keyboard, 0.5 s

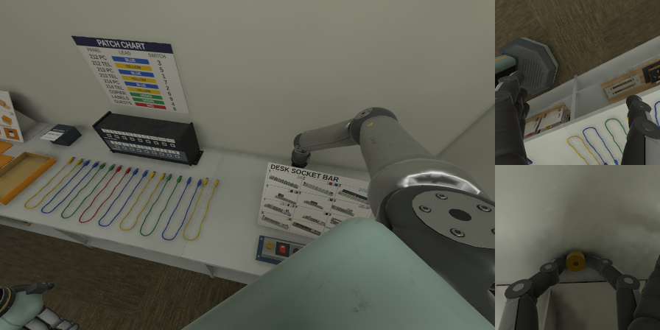R 230 820 546, 2 100 -1, 98 -2 -20, 23, tips 0 -24 145, 23 103 129, 0 17 148, -23 99 133. L -503 629 32, 1 100 0, -71 1 70, 126, tips 0 76 145, 23 -74 147, 0 -74 147, -23 -74 147. Base. Head -30 50. Camera 839, 0 77 64, 100 0 0

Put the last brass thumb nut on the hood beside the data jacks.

R> r25 w1 x23 thumb 0 17 -8 index 0 -9 7 middle 0 -29 -14 ring 0 -11 9
